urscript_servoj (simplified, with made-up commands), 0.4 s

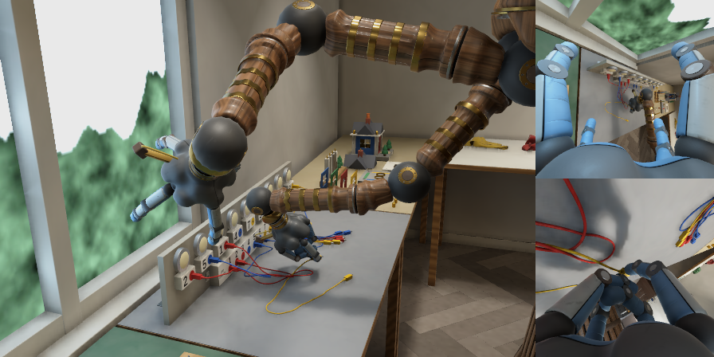R joints -49 44 58 56 -66 -111 130, 614 -105 55, -41 -49 -77, -49 -59 64, 0, tips 0 18 152, 13 0 177, 0 -24 110, -13 0 177. L joints -5 103 111 104 -61 -114 57, 704 455 439, 61 -61 -51, 56 -13 82, 195, tips 0 110 179, 110 0 179, 0 -110 179, -110 0 179. Torso joints 423. Base. Camera 186 1275 747, 37 -88 -29, -93 -38 -3
right: servoj([-0.8514, 0.7631, 1.0168, 0.9756, -1.1475, -1.9345, 2.2632])
right: rq_move(255)
right: set_thumb([0.000, 0.018, 0.152])
right: set_index([0.013, 0.000, 0.177])
right: set_middle([0.000, -0.024, 0.110])
right: set_ring([-0.013, 0.000, 0.177])
left: servoj([-0.0856, 1.7990, 1.9456, 1.8232, -1.0675, -1.9852, 0.9993])
left: rq_move(0)
left: set_thumb([0.000, 0.110, 0.179])
left: set_index([0.110, 0.000, 0.179])
left: set_middle([0.000, -0.110, 0.179])
left: set_ring([-0.110, 0.000, 0.179])
set_torso([0.423])
set_base([0.000, 0.000, 0.0000])

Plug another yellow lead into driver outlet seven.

right: servoj([-0.9296, 0.7205, 1.0289, 1.0938, -1.2164, -1.8587, 2.0129])
right: set_thumb([0.000, 0.023, 0.147])
right: set_index([-0.005, 0.000, 0.166])
right: set_middle([0.000, -0.026, 0.114])
right: set_ring([0.004, 0.000, 0.166])
